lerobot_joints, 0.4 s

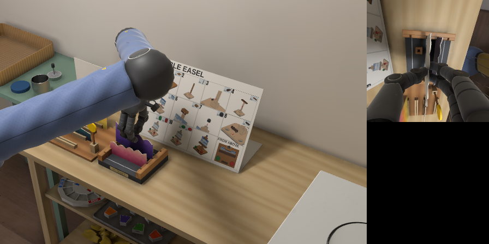R joints -39 118 28 106 -70 23 -34, 645 -558 120, -6 11 -99, -93 36 10, 0, tips 0 -11 176, 15 9 178, -15 9 178. Torso joints 606. Base. Camera -790 -1045 1269, 79 17 -59, 21 -98 0
{"j1.pos": -38.8, "j2.pos": 117.5, "j3.pos": 27.8, "j4.pos": 106.2, "j5.pos": -69.5, "j6.pos": 23.4, "j7.pos": -33.7, "grip.pos": 0, "thumb_x.pos": 0.0, "thumb_y.pos": -10.9, "thumb_z.pos": 175.6, "index_x.pos": 15.2, "index_y.pos": 9.4, "index_z.pos": 177.8, "middle_x.pos": -15.2, "middle_y.pos": 9.4, "middle_z.pos": 178.0, "t1.pos": 605.9, "forward.pos": 0.0, "left.pos": 0.0, "turn_left.pos": 0.0}

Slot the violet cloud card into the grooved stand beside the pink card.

{"j1.pos": -39.7, "j2.pos": 119.0, "j3.pos": 27.6, "j4.pos": 106.5, "j5.pos": -69.6, "j6.pos": 22.4, "j7.pos": -32.7, "grip.pos": 0, "thumb_x.pos": 0.0, "thumb_y.pos": -6.2, "thumb_z.pos": 172.8, "index_x.pos": 15.2, "index_y.pos": 4.2, "index_z.pos": 176.0, "middle_x.pos": -15.2, "middle_y.pos": 3.3, "middle_z.pos": 175.0, "t1.pos": 605.8, "forward.pos": 0.0, "left.pos": 0.0, "turn_left.pos": 0.0}
